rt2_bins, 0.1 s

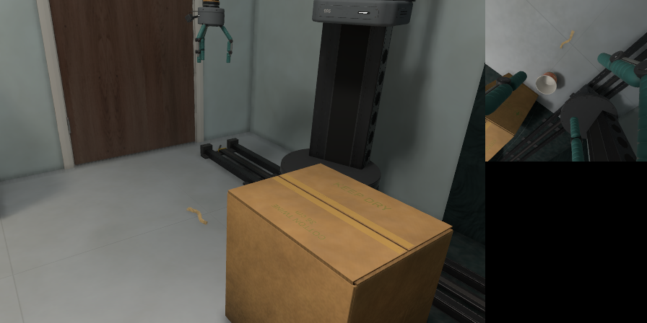R 317 -426 690, 7 3 -100, -43 -90 -6, 128. Base. Camera 1514 559 933, -76 -52 -40, -57 82 3

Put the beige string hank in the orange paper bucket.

0 128 128 128 128 128 128 0 120 106 132
